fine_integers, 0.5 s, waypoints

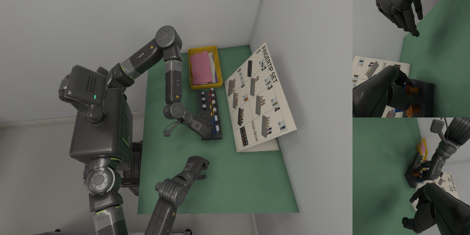R 414 -199 87, 56 -9 -82, 16 99 0, 25, tips 15 19 125, 15 75 126, 6 43 74, -10 40 66, -21 40 59. L 454 -18 60, 36 25 -90, -65 76 -5, 4, tips 16 -34 124, 16 -61 125, 7 -45 63, -11 -43 56, -22 -41 51. Base. Camera 394 -324 846, -9 46 -89, 99 -9 -14
41380,-19863,8687,2054,25262,-657,2534,1511,1867,12472,1493,7501,12576,641,4300,7433,-955,3988,6580,-2114,3954,5918,45405,-1804,6014,-9548,25259,1556,386,1587,-3407,12387,1592,-6120,12480,667,-4465,6319,-1058,-4287,5599,-2211,-4150,5063,0,0,0

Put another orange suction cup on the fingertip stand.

41363,-19829,8672,2085,25270,-670,2644,1439,1759,12474,1491,7488,12573,640,4308,7452,-959,3980,6577,-2180,3965,5907,45416,-1778,5532,-9530,25172,1483,0,1684,-4417,12080,1750,-5275,12226,665,-4470,6315,-1080,-4313,5592,-2171,-4151,5054,-25,-4,0
